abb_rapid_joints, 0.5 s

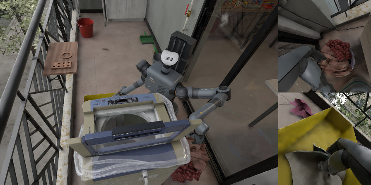R joints -30 4 23 71 38 -11 -19, 150 -500 51, 1 0 -100, 79 -62 0, 5, tips 25 42 123, 25 65 128, 6 63 121, -13 56 118. L joints 61 132 -53 125 119 -100 94, 325 450 702, -28 -51 -81, -2 -84 54, 90, tips 17 8 123, 28 -97 126, 6 -101 125, -17 -101 121. Torso joints 224. Base. Camera 999 416 1770, -52 -36 -77, -65 76 9
T_ROB_R: MoveAbsJ [-30.4,4.2,22.6,70.6,37.8,-11.0,-18.6], vmax, fine, tool0;
T_ROB_R: g_MoveTo 5.4;
T_ROB_R: Set_thumb [24.8,41.9,122.8];
T_ROB_R: Set_index [25.0,64.9,127.9];
T_ROB_R: Set_middle [5.6,62.5,120.7];
T_ROB_R: Set_ring [-13.4,55.9,117.9];
T_ROB_L: MoveAbsJ [60.9,132.2,-53.4,125.2,119.3,-100.1,93.6], vmax, fine, tool0;
T_ROB_L: g_MoveTo 90.3;
T_ROB_L: Set_thumb [16.7,7.8,123.4];
T_ROB_L: Set_index [28.1,-96.8,126.3];
T_ROB_L: Set_middle [5.6,-101.2,124.8];
T_ROB_L: Set_ring [-17.4,-100.8,121.0];
Set_torso [224.3];
Set_base [0.0,0.0,0.0];

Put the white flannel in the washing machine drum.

T_ROB_R: MoveAbsJ [-31.4,0.5,29.5,88.1,26.2,-27.2,-10.8], vmax, fine, tool0;
T_ROB_R: g_MoveTo 0.0;
T_ROB_R: Set_thumb [25.5,49.2,120.4];
T_ROB_R: Set_index [24.0,59.0,126.8];
T_ROB_R: Set_middle [5.6,54.3,117.7];
T_ROB_R: Set_ring [-13.1,46.8,114.0];
T_ROB_L: g_MoveTo 90.4;
T_ROB_L: Set_thumb [16.8,7.9,123.7];
T_ROB_L: Set_index [28.7,-100.9,124.5];
T_ROB_L: Set_middle [5.6,-100.8,125.0];
T_ROB_L: Set_ring [-17.6,-100.6,120.9];
